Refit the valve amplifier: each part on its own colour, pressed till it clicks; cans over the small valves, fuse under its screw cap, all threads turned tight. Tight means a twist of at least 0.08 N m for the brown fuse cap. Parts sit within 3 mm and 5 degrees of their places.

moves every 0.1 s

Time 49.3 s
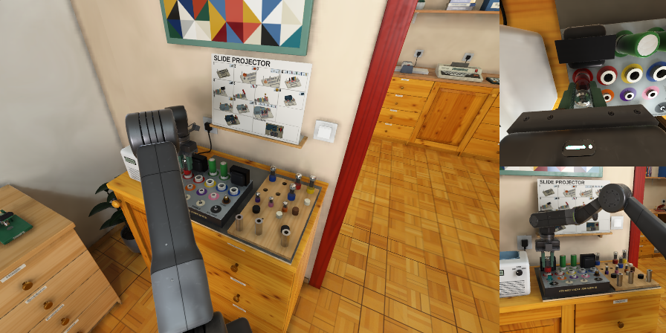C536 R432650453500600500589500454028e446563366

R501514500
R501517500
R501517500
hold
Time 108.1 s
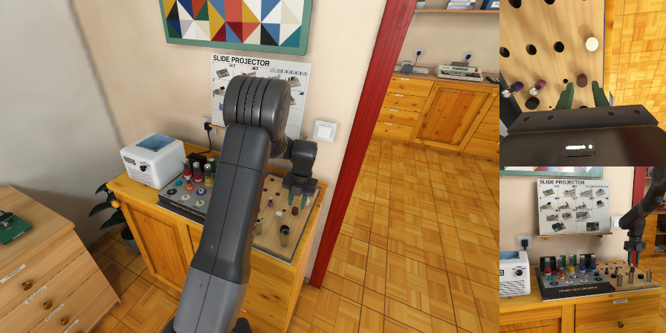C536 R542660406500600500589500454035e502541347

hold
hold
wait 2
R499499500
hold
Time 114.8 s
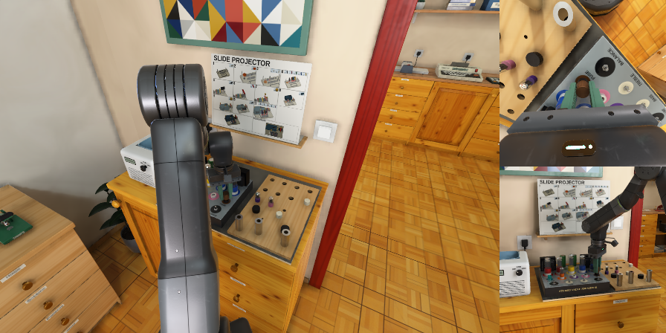C536 R476656414500600500405500470023e468535345

R500500500500505500500
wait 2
R500499499
hold
R500499499500500500500
hold
R500499499500500500510
hold
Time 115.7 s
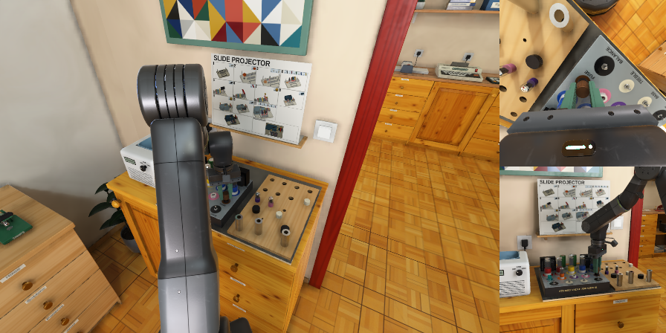C536 R476656414500600500404500471023e468535345

hold
hold
hold
hold
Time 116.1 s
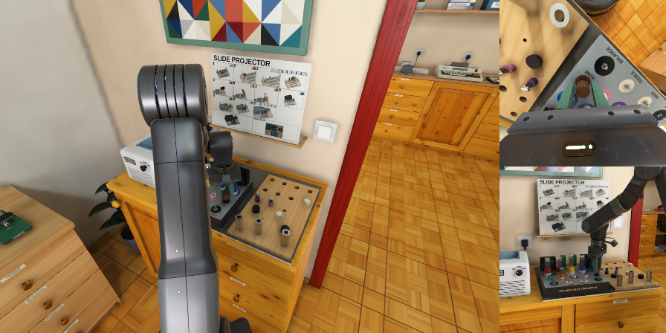C536 R476656414500600500404500471033e468535345

R500500499501492500500
R500500499501471500500
R500500499500454500500
R500500499500448500500
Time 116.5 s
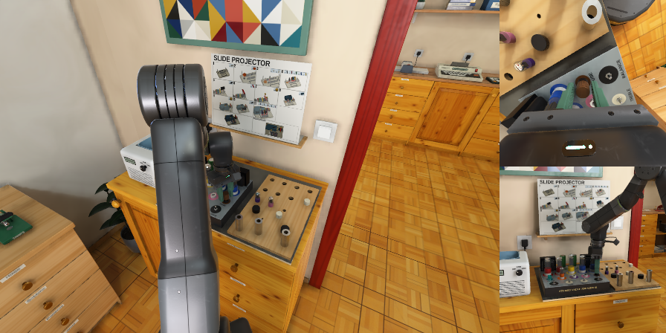C536 R476656414500600500429500430033e468535345

R500499499500448500500
R500499499500448500500
R499499499500447500500
R499499499500447500500
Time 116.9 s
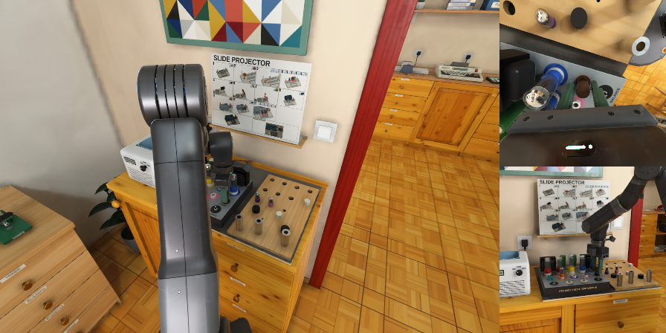C536 R476656414500600500490500401033e468535345

R500499499500447500500
R500499499500447500500
R500499499500448500500
R500499499500448500500
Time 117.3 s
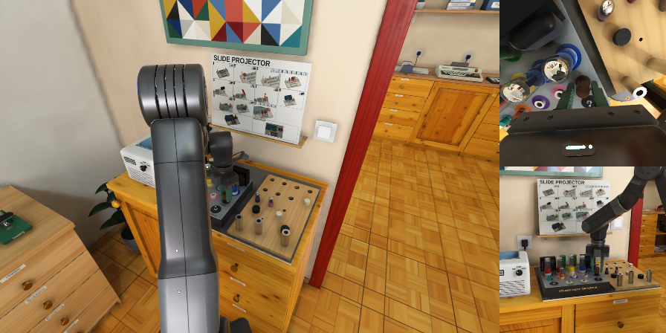C536 R476656414500600500571500429033e468535345

R500499499500447500500
R500499499500447500500
R500499499500448500500
R500500499500448500500
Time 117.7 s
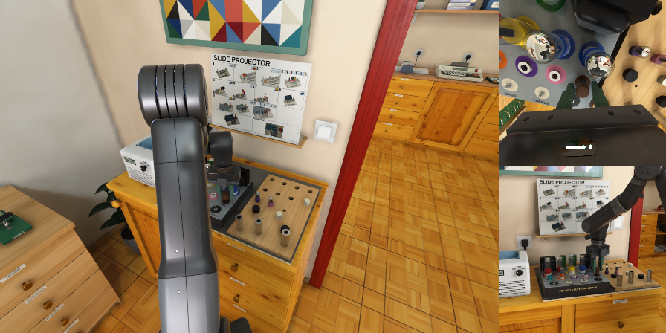C536 R476656414500600500600500501033e468535345

R500500499500447500500
R500499499500447500500
R500499499501447500500
R500499499501447500500
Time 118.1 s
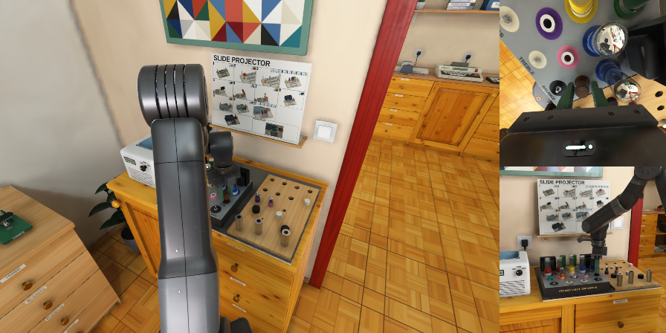C536 R476656414500600500569500572033e468535345

R500499499500448500500
R499499499500448499500
R499499499500447500500
R500499498500447500500
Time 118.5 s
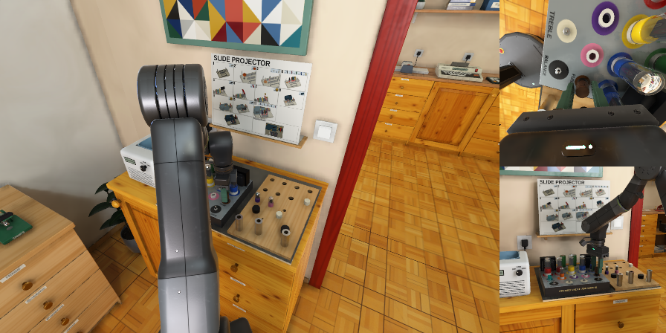C536 R476656414500600500497500600033e468535345

R501499499500447500500
R500499499500447500500
R499499499500448500500
R499499499501448500500
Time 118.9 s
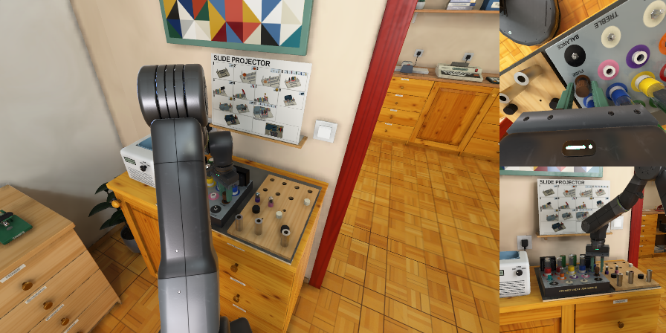C536 R476656414500600500427500569033e468536345

R500499499501447500500
R500499499500447500500
R500499499500456500500
R500499499500476500500
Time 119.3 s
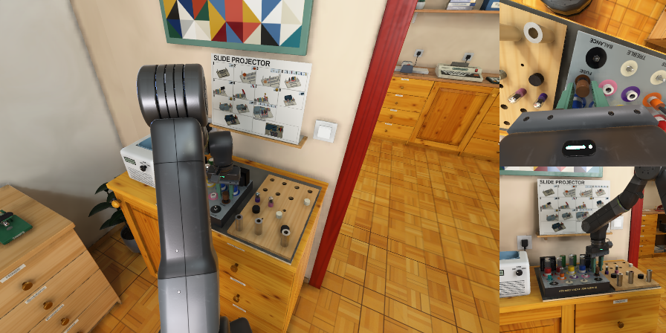C536 R476655414500600500400500507033e468535345

hold
hold
R500500499500500500467
hold
hold
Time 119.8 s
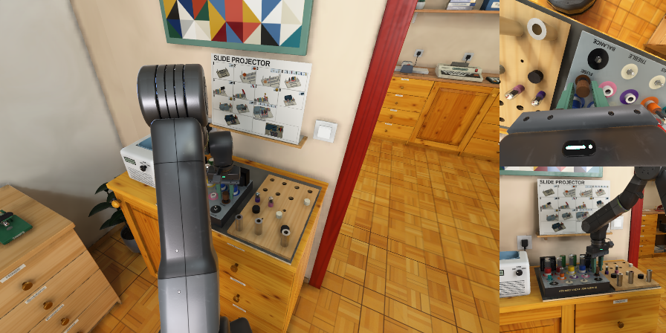C536 R476656414500600500400500504029e468535345

hold
R500499499500502500500
R500499499500518500500
R500499499500539500500
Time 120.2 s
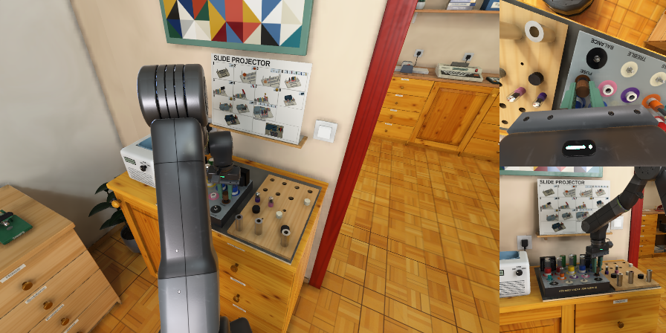C536 R476656414500600500401500515023e468535345

R500499499500550500500
R500499499500552500500
R500499499500552500500
R500499499500553500500
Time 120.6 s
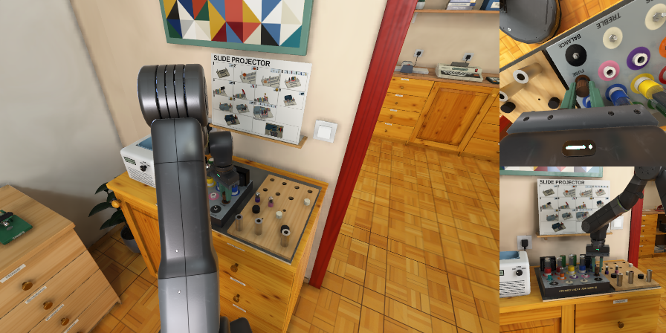C536 R476656414500600500439500579023e468535345

R500499499500553500500
R500499499500553500500
R499499499500553500500
R499499499500552500500
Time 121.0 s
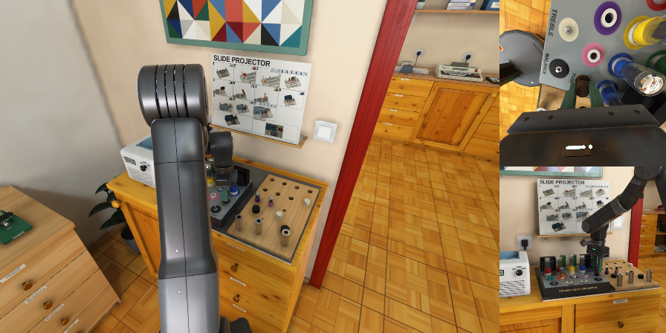C536 R476656414500600500504500600023e468535345

R499499499500552500500
R500499499500553500500
R500499500500553500500
R500499500500553500500
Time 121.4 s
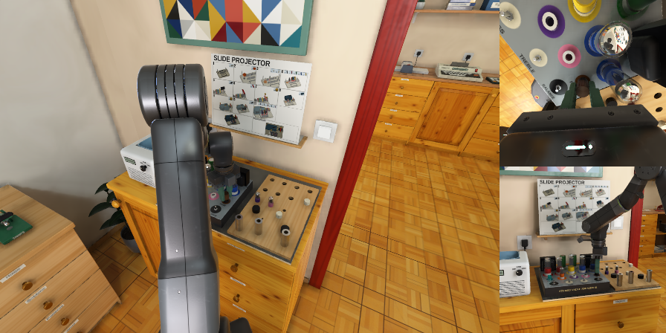C536 R476656414500600500580500559023e468535345

R500499500500552500500
R500499500500552500500
R500499500500553500500
R500499500500553500500
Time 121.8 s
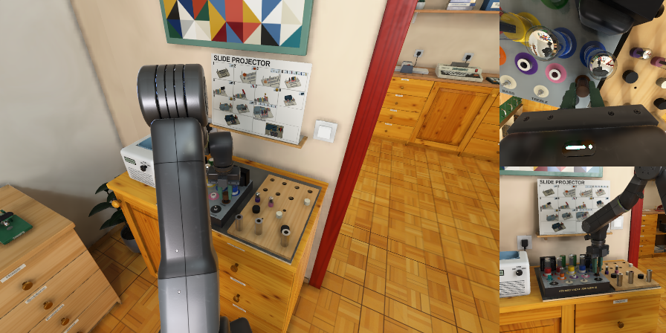C536 R476656414500600500599500485023e468535345

R500499500500553500500
R500499500500553500500
R500499500500552500500
R501499500500552500500
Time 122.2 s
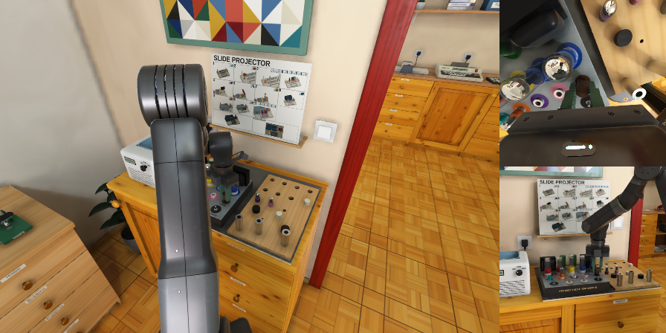C536 R476656414500600500559500419023e468535345

R501499500500553500500
R501499500500553500500
R501499499500553500500
R501499499500553500500
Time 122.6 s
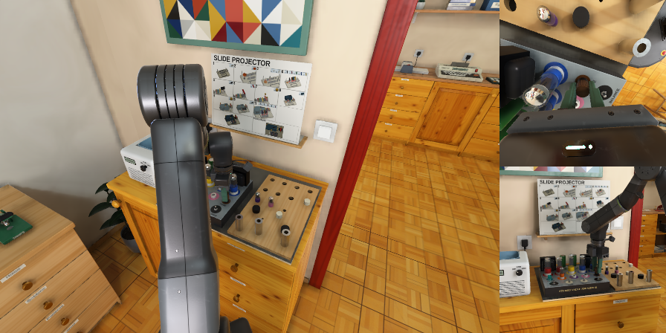C536 R476656414500600500483500401023e468536345

R501499499500552500500
R501499499500552500500
R501499499500553500500
R501499499500552500500
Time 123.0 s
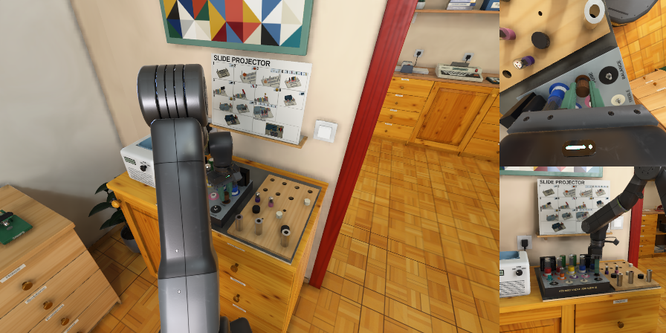C536 R476656414500600500418500443023e468536345

R500499499500535500500
R500499499500514500500
hold
hold
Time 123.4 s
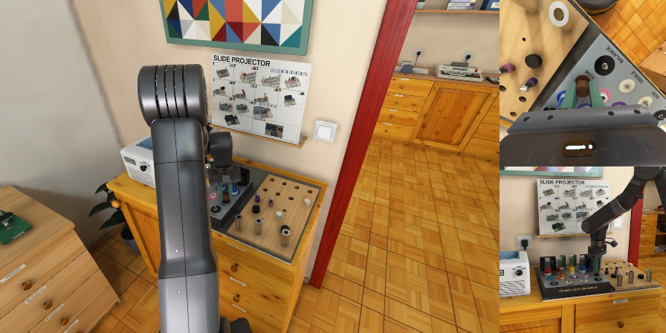C536 R476656414500600500404500471023e468536345

R500499499500500500510
hold
hold
hold
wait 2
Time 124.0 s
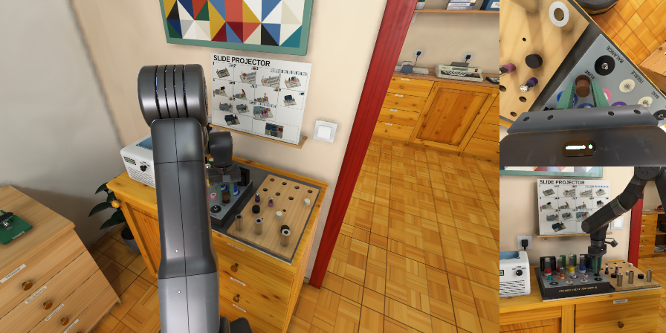C536 R476656414500600500404500471033e468536345

R500499498500491500500
R500499498500471500500
R500499499500455500500
R500499499500449500500
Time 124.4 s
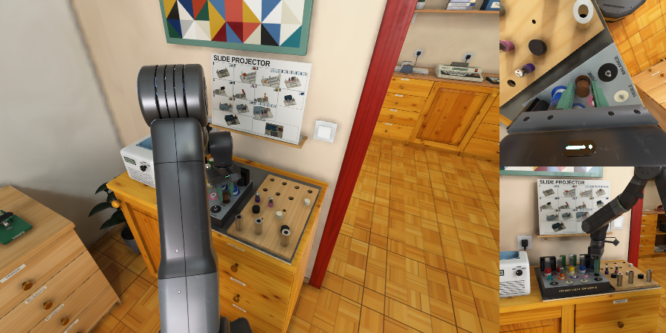C536 R476656414500600500422500437033e468536345

R500500499500447500500
R500499499500447500500
R500499499500447500500
R500499499500447500500
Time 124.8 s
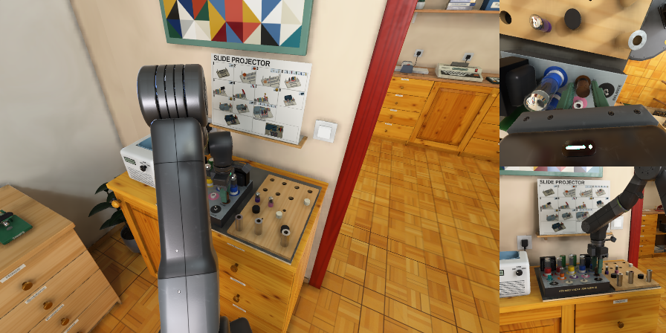C536 R476656414500600500490500401033e468536345

R500500499500448500500
R500499499500448500500
R500499499500447500500
R500499499500447500500
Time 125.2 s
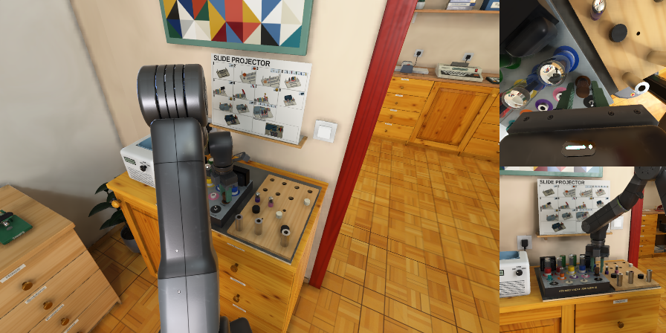C536 R476656414500600500556500417033e468536345

R499499499500448500500
R499499499500448500500
R500499499500447500500
R500500499500447500500
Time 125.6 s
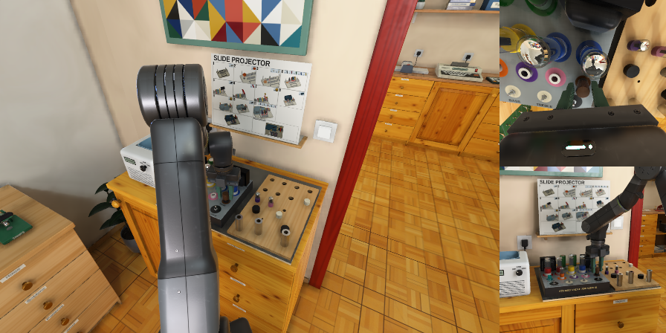C536 R476656414500600500600500491033e468535345

R500500499500447500500
R500499499500447500500
R500499499500448500500
R500499499500448500500
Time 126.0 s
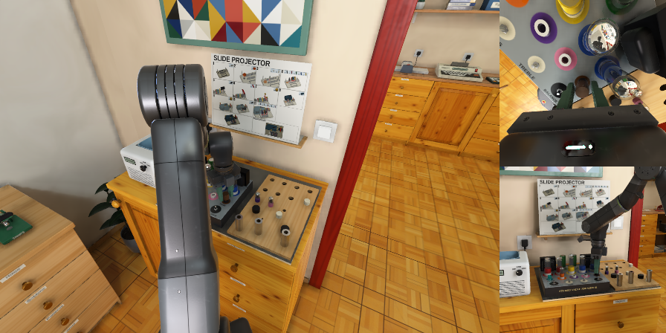C536 R476656414500600500576500565033e468536345

R500499498500447500500
R500499498500447500500
R500499499500447500500
R500499499500448500500
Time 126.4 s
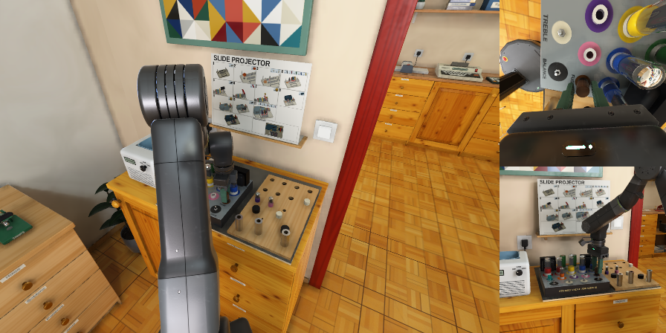C536 R476656414500600500507500600033e468536345

R500500499501448500500
R500499499501447500500
R500499499500447500500
R499499499500447500500
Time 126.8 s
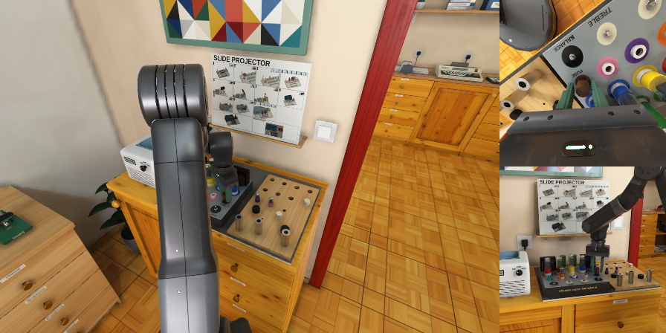C536 R476656414500600500434500575033e468536345

R499500499500448500500
R500499499500448500500
R500499499500455500500
R500499499501475500500
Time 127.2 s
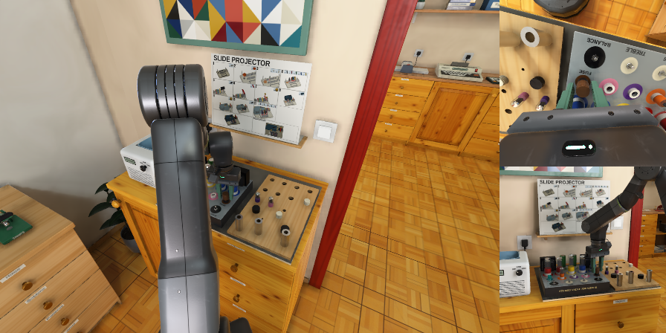C536 R476656414500600500402500518033e468536345

hold
R500499499500500500500
hold
hold
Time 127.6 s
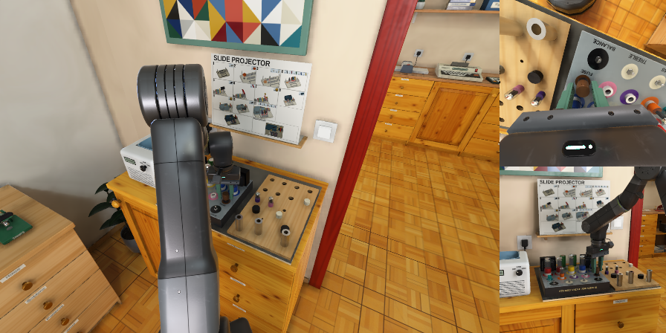C536 R476656414500600500400500504033e468536345

hold
hold
R500500498
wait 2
R500499499500500500467
hold
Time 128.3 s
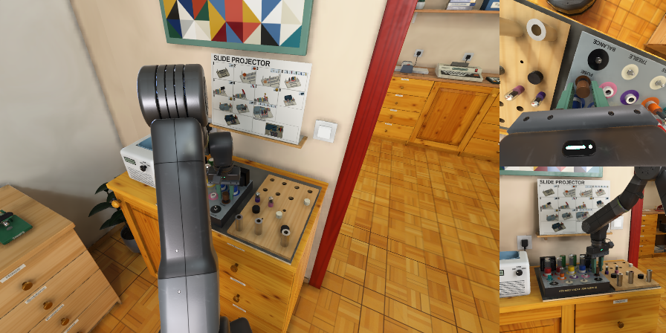C536 R476656414500600500400500505033e468536345

hold
hold
hold
hold
R500499499500501500500
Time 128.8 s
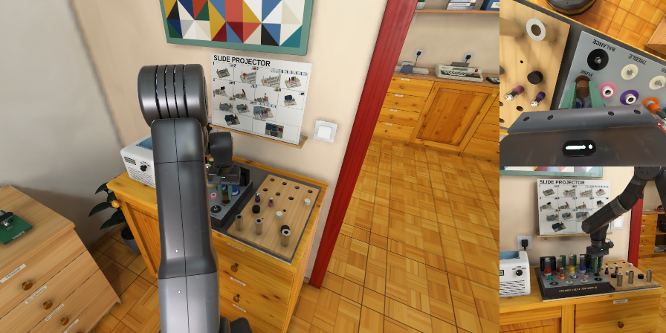C536 R476656414500600500400500505023e468536345

R500499499500518500500
R500499499500539500500
R500499499500550500500
R500499499500552500500
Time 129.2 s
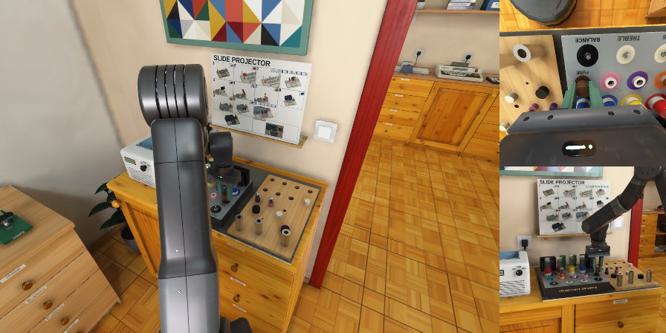C536 R476656414500600500414500550023e468536345

R501499499500552500500
R501499499500552500500
R501499499500553500500
R500499499500553500500
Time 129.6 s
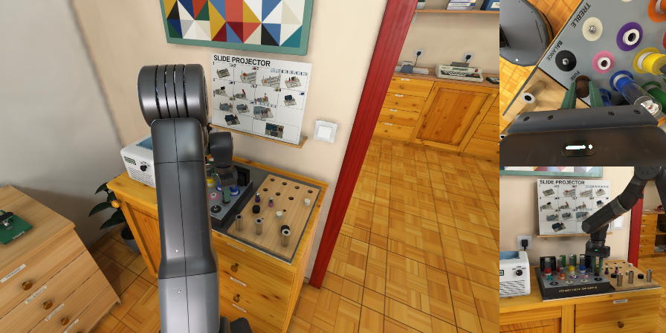C536 R476656414500600500475500597023e469536345

R500499499500553500500
R500499499500553500500
R501499499500553500500
R501499499500552500500
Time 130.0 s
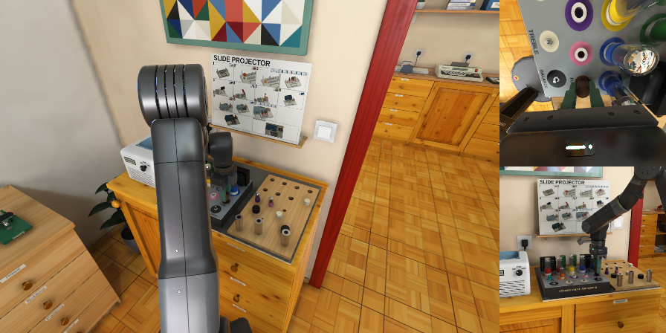C536 R476656414500600500551500586023e468536345

R501499498500552500500
R500499498500553500500
R500499498500553500500
R500499498500553500500
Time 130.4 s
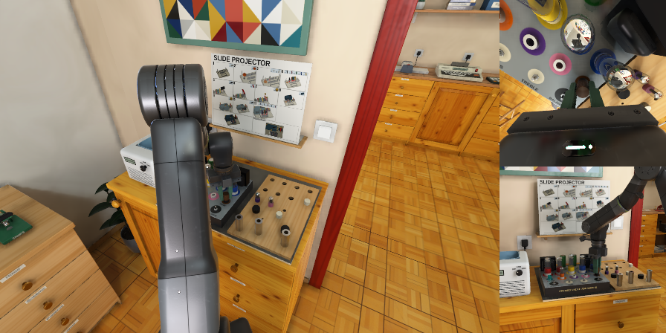C536 R476656413500600500594500533023e468535344

R501499498500553500500
R500499498500552500500
R500499498500552500500
R500499498500553500500
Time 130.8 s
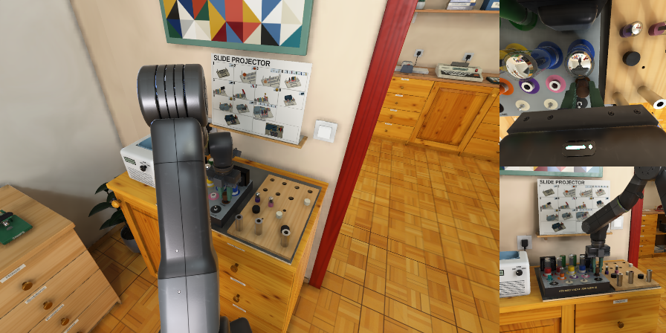C536 R476656413500600500585500448023e468535345

R500499499500553500500
R500499499500553500500
R500499499500553500500
R500499499500552500500
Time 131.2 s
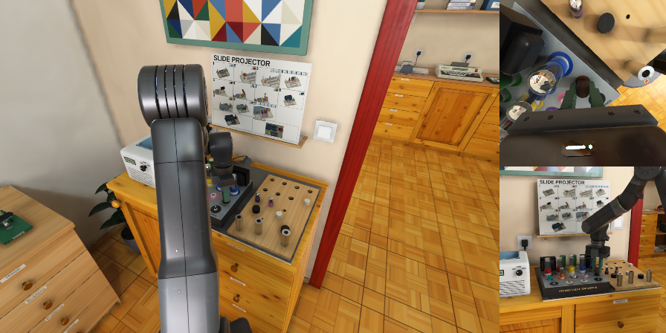C536 R476656414500600500532500405023e468536345

R500499499500552500500
R500499499500553500500
R500499499500553500500
R500499499500553500500
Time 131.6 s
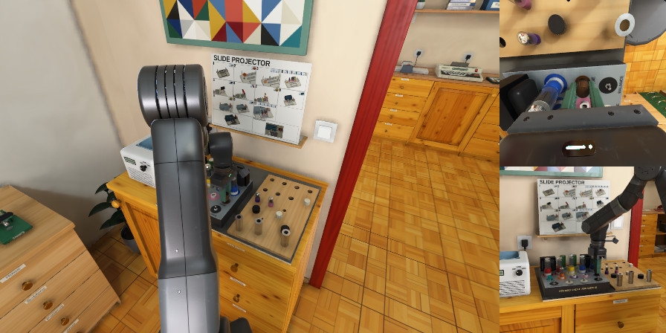C536 R476656414500600500447500415023e468536345

R500499499500553500500
R500499499500551500500
R500499499500535500500
hold
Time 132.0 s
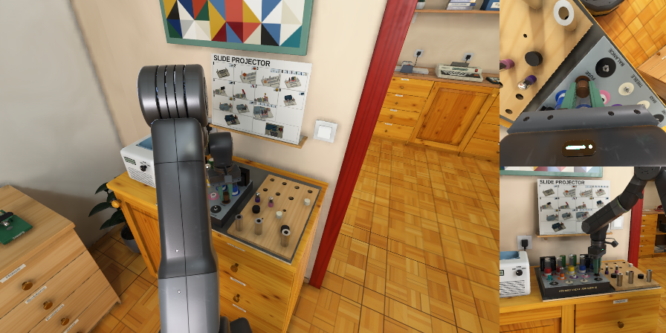C536 R476656414500600500406500465023e468536345

hold
R500499499500500500500
hold
R500499499500500500511
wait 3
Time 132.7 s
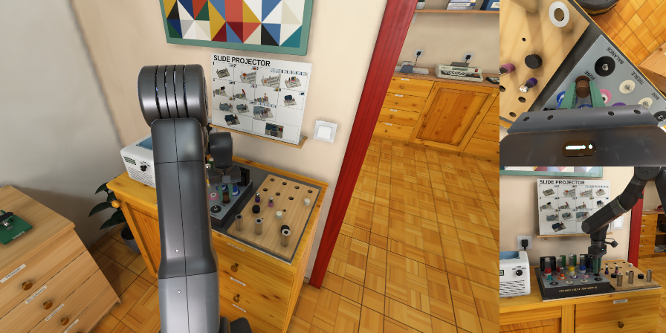C536 R476656414500600500404500471034e468536345

R500499499500499500500
R500500499500482500500
R500500498500461500500
R500499498500450500500
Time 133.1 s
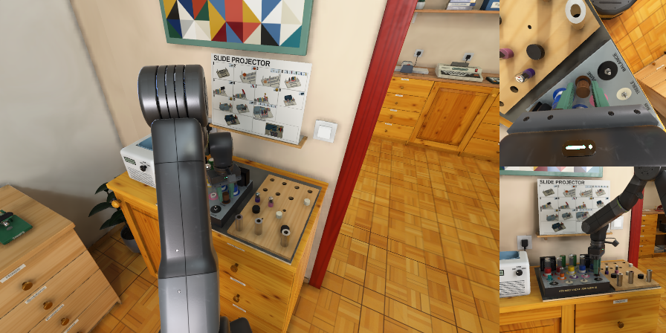C536 R476656414500600500412500453034e468536345

R500499499501448500500
R500499499500448500500
R500499499500448500500
R500499499500447500500
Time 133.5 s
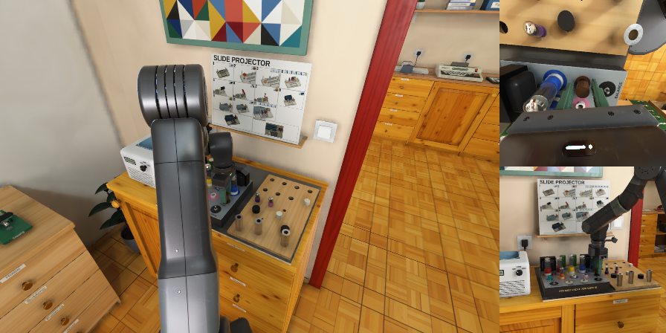C536 R476656414500600500480500402034e468536345

R500499499500447500500
R500499499500447500500
R499500499500447500500
R500500499500448500500
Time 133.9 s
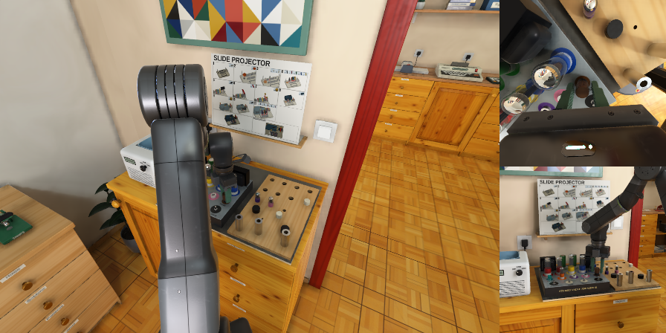C536 R476656413500600500556500417034e468536345

R500499499500448500500
R500499499500447500500
R500499499500447500500
R500499499500448500500
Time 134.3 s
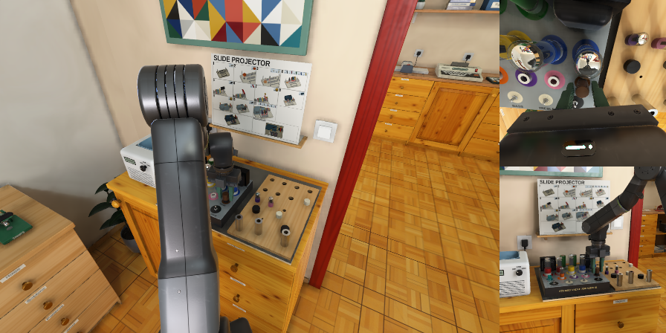C536 R476656414500600500598500482034e468536345

R500499499500448500500
R499499499500447500500
R500499499500447500500
R500499499500447500500
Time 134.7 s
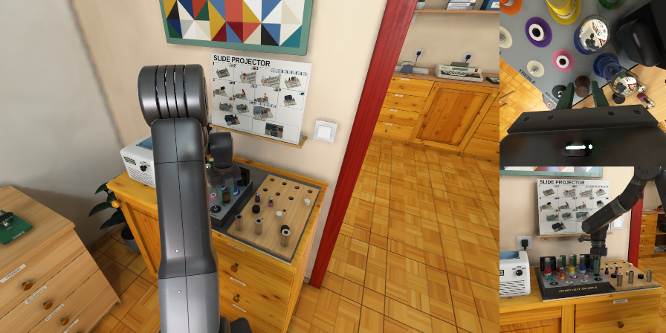C536 R476656414500600500582500557034e468536345

R500500499500448500500
R500500499500448500500
R500499499501447500500
R500499498501447500500
